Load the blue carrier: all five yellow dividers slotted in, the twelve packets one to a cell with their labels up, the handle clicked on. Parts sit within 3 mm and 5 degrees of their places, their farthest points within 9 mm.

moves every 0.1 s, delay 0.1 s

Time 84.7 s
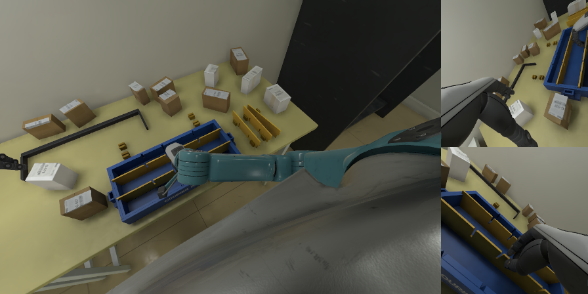C558 R470632314494600506448492585012t515534624i522561626m504561625e557604296 L382599282500600500500500400096t515512623i521394624m504394625e384576191 E469558

R535489526499478498500e552472531
R542496532499474499500
R543499533499472499500
R542500532499472499500
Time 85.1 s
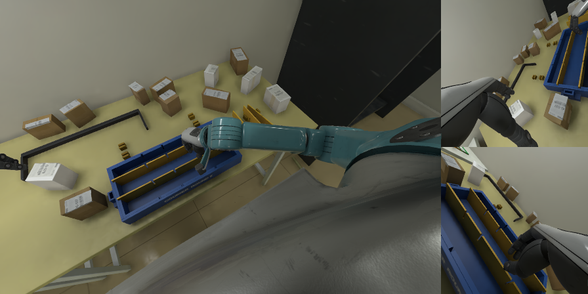C558 R486630326495600503420494560015t515532625i522562626m504562625e581589308 L382599282500600500500500400096t515512623i521394624m504394625e384576191 E469558

R542500532499472499500
R543500532499473499500
R543501532499473499500
R542501532499473498500
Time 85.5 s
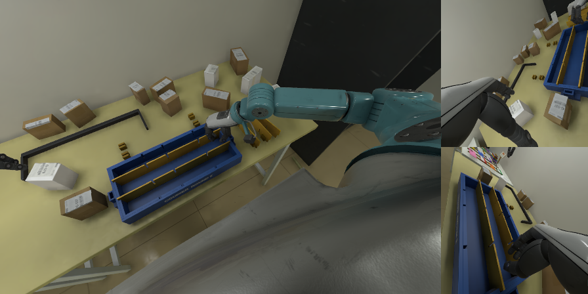C558 R505630339497600500403497524015t515532625i522562626m504562625e598569313 L382599282500600500500500400096t515512623i521394624m504394625e384576191 E469558

R541500531500474498500
R540500530500473499500
R541500530500472499500
R541500530500472499500
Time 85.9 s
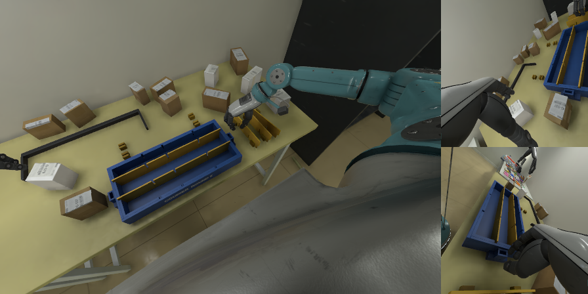C558 R524630353499600499401499485015t515532625i522562626m504562625e599563315 L382599282500600500500500400096t515512623i521394624m504394625e384576191 E469558

R539500529500473499500
R533500525500476499500
R526501519501481499500
R514501510501489499500
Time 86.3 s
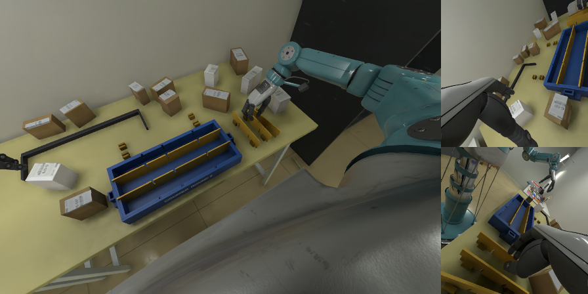C558 R539630364499600500412499452015t515532625i522562626m504562625e592565319 L382599282500600500500500400096t515512623i521394624m504394625e384576191 E469558

hold
hold
hold
R500500500500500500500
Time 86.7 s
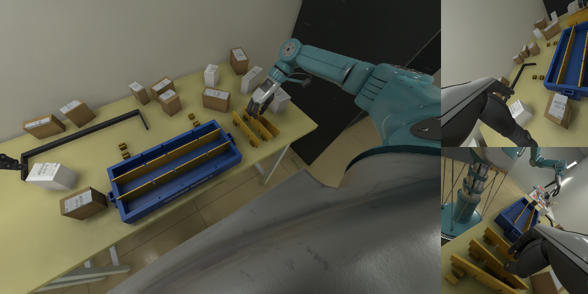C558 R540630364500600500414500449015t515532625i522562626m504562625e591565320 L382599282500600500500500400096t515512623i521394624m504394625e384576191 E469558

R501505500t500501500i499498500m500499501
R501516500
R500523500500501500500m500499500
R500523500
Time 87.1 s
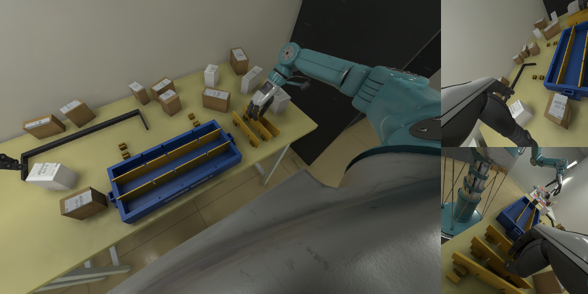C558 R540635364500600500413500450013t515532625i521561626m504561626e589568320 L382599282500600500500500400096t515512623i521394624m504394625e384576191 E469558

R500517500
R500509500
hold
hold
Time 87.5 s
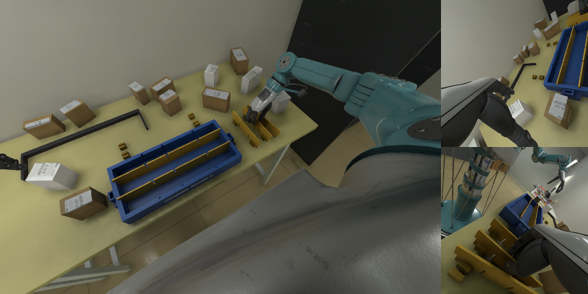C558 R540640364500600500413500450013t515532625i521561626m504561625e588570320 L382599282500600500500500400096t515512623i521394624m504394625e384576191 E469558

hold
Rt500506500i500493500m500495500
hold
Rt500506500i500492499m500495500
Rt500506500i500494499m500495500
R500496500t500501499i500498499m500495500
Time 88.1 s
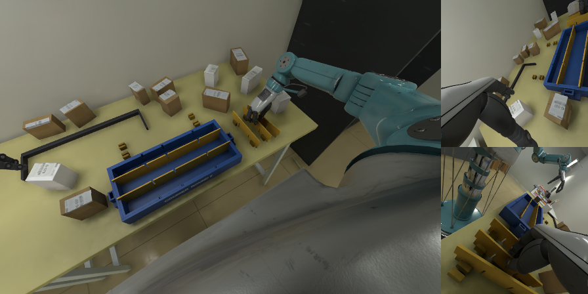C558 R540640364500600500413500450002t515537625i521554626m504556625e588570320 L382599282500600500500500400096t515512623i521394624m504394625e384576191 E469558

R500489500t500503499i500497499m500500499
R500483500t500508497i500495498m500500499
R500481500t501512496i500493497m500499498
R500485500t501512496i499492497
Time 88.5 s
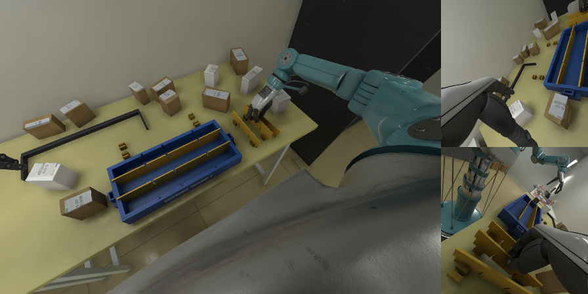C558 R540635364500600500413500450001t515538625i521553626m504555625e590567319 L382599282500600500500500400096t515512623i521394624m504394625e384576191 E469558

R500492501m500497498
hold
hold
hold
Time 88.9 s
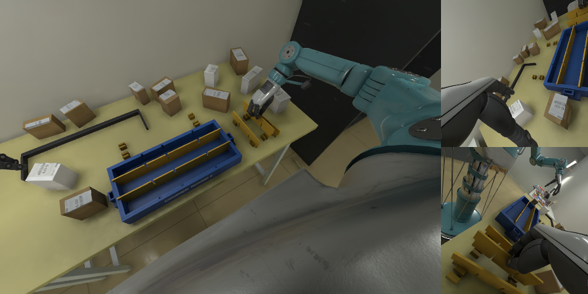C558 R540632365500600500413500450000t515539624i521553626m504555625e591567320 L382599282500600500500500400096t515512623i521394624m504394625e384576191 E469558

Rt502511497i500494498m501497499
hold
hold
Rt502510497
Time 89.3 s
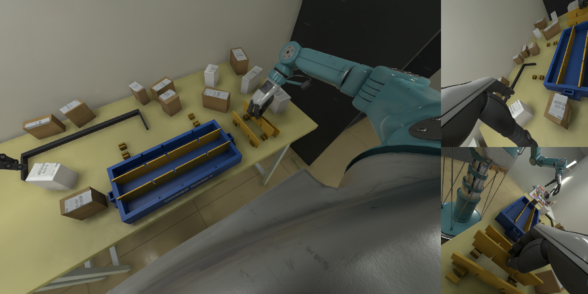C558 R540632365500600500413500450000t515540625i521554626m504555625e591567320 L382599282500600500500500400096t515512623i521394624m504394625e384576191 E469558

Ri499493497
Ri499494498
hold
hold
hold
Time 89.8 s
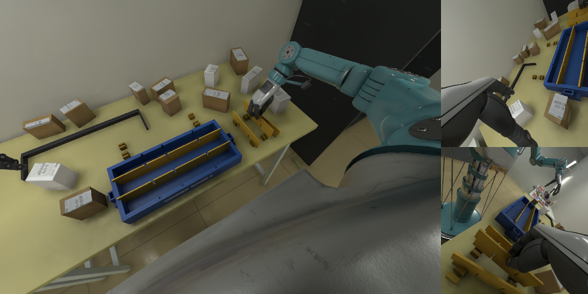C558 R540632365500600500413500450000t516540625i521554626m505555625e591567320 L382599282500600500500500400096t515512623i521394624m504394625e384576191 E469558

R495487496
R487476491e508488501
R473476483499500500500
R461483476498501501500
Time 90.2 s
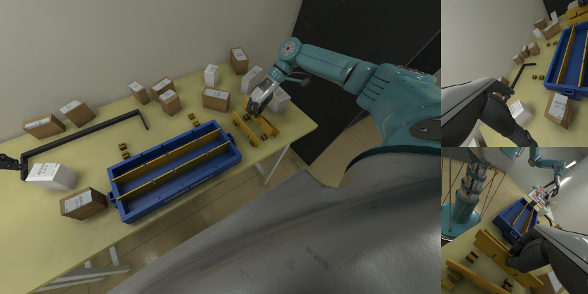C558 R536626362500600500413500450000t516540625i521554626m505555625e593564320 L382599282500600500500500400096t515512623i521394624m504394625e384576191 E469558

R456487472
R455488471499501501500
R454488471498500502500
R454489471498500502500
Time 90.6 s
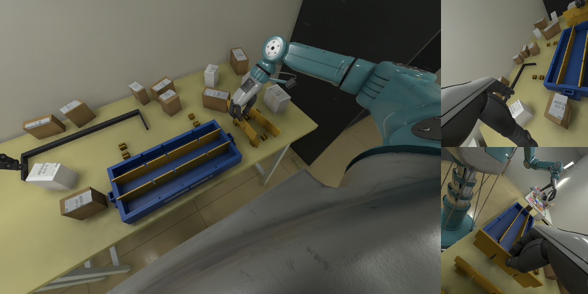C558 R517620350499600498413498451000t516540625i521554626m505555625e589566321 L382599282500600500500500400096t515512623i521394624m504394625e384576191 E469558

R454489471499501502500e482505507
R455490472499501502500e480505508
R457497473
R462507476499500501500
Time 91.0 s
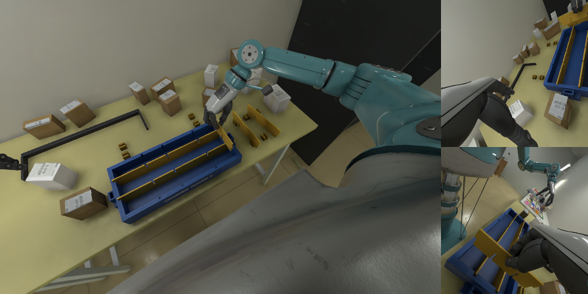C558 R497615338496600496412495452000t516540625i521554626m505555625e580569324 L382599282500600500500500400096t515512623i521394624m504394625e384576191 E469558

R475516484499500501500
R490520493
R498515498
hold
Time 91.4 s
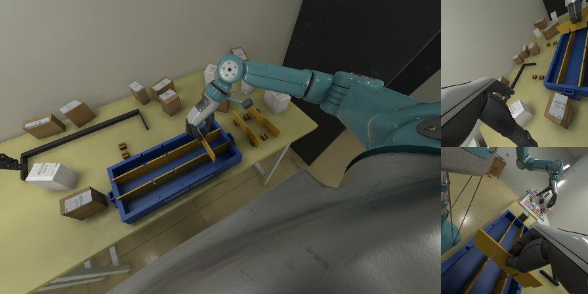C558 R488622333496600495412494452000t516540625i521554626m505555625e575573324 L382599282500600500500500400096t515512623i521394624m504394625e384576191 E469558

hold
hold
hold
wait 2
R500503500499499501500
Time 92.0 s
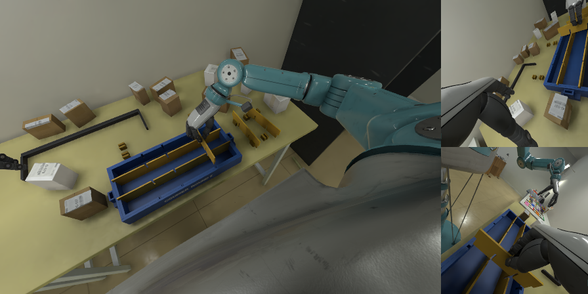C558 R488622333495600495412494452000t516540625i521554626m505555625e575573323 L382599282500600500500500400096t515512623i521394624m504394625e384576191 E469558

R501506501499498502500
R501508501499498501500
R500510500
R500511499
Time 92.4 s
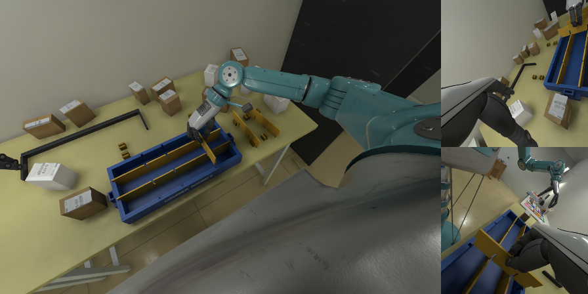C558 R488625333494600494414492450000t516540625i521554626m505555625e575575323 L382599282500600500500500400096t515512623i521394624m504394625e384576191 E469558

R501512500
R501514501
R501516500
R500516500
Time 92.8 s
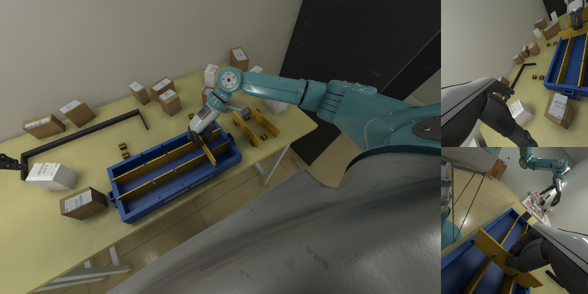C558 R488630333494600494414492450000t516540625i521554626m505555625e574577322 L382599282500600500500500400096t515512623i521394624m504394625e384576191 E469558

R500516500
R500515501
R500515500
R501514500
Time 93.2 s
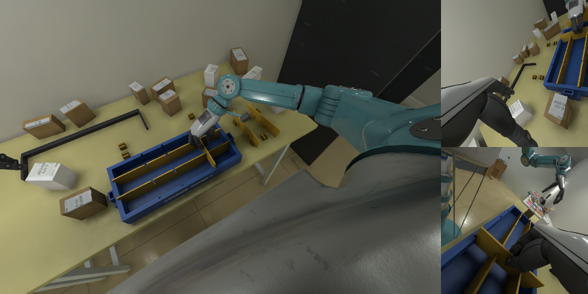C558 R488635333494600494414492450000t516540625i521554626m505554625e573579321 L382599282500600500500500400096t515512623i521394624m504394625e384576191 E469558

R501512499
R500509499
hold
hold
